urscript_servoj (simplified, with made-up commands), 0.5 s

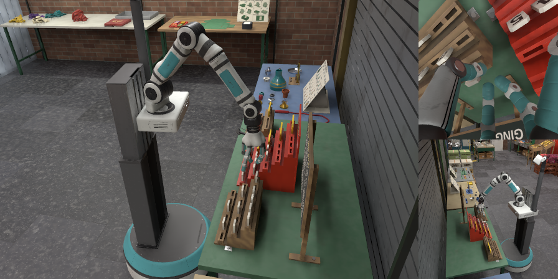R joints 20 31 110 -9 33 -8, 548 -200 205, 7 -11 -99, 99 -9 8, 19, tips 0 -17 146, 113 -36 129, 10 14 147, -10 14 146, -112 -36 130. Torso joints 796. Base. Camera 569 -1501 1144, -15 83 -54, 99 15 -5
servoj([0.3511, 0.5406, 1.9237, -0.1512, 0.5726, -0.1358])
rq_move(225)
set_thumb([0.000, -0.017, 0.146])
set_index([0.113, -0.036, 0.129])
set_middle([0.010, 0.014, 0.147])
set_ring([-0.010, 0.014, 0.146])
set_little([-0.112, -0.036, 0.130])
set_torso([0.796])
set_base([0.000, 0.000, 0.0000])

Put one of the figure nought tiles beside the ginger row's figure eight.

servoj([0.5109, 0.5998, 1.9630, -0.3695, 0.4253, -0.0874])
rq_move(224)
set_base([0.000, 0.000, -0.0005])
